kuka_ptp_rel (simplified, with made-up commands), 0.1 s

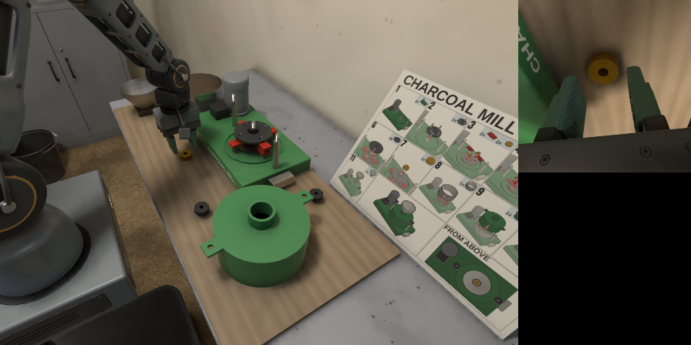R joints -33 25 120 0 34 -60, 383 213 60, 0 0 -100, -100 -5 0, 42. Torso joints 474. Base. Camera 243 -420 521, 37 64 -67, 87 -50 1

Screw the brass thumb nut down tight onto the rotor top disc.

PTP_REL {A1 0.01, A2 0.82, A3 0.04, A4 -0.01, A5 -0.88, A6 0.23}
